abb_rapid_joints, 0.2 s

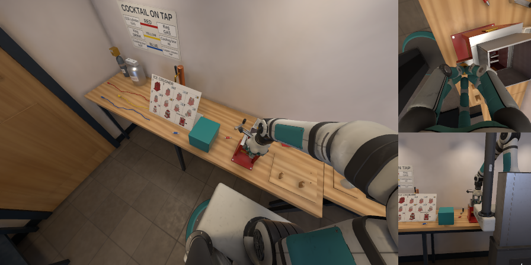R joints -23 0 138 -6 34 95, 410 135 204, 15 0 -99, 39 -92 6, 12, tips 0 -14 147, 13 -4 147, 8 12 147, -8 11 146, -14 -5 147. Torso joints 706. Base. Camera 2 223 840, 48 28 -83, 50 -87 0
MoveAbsJ [-23.2,0.0,137.8,-6.1,34.4,94.8], vmax, fine, tool0;
g_MoveTo 12.3;
Set_thumb [0.0,-14.0,147.0];
Set_index [13.0,-4.1,146.8];
Set_middle [8.4,11.8,147.1];
Set_ring [-8.5,11.2,146.3];
Set_little [-13.9,-4.8,146.8];
Set_torso [705.9];
Set_base [0.0,0.0,0.0];

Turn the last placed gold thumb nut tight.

MoveAbsJ [-23.3,-0.1,137.8,-6.3,34.5,68.3], vmax, fine, tool0;
g_MoveTo 12.4;
Set_thumb [0.0,-14.7,146.9];
Set_index [12.9,-4.0,146.8];
Set_middle [8.1,12.2,147.3];
Set_ring [-8.5,11.6,146.9];
Set_little [-14.1,-4.7,146.9];
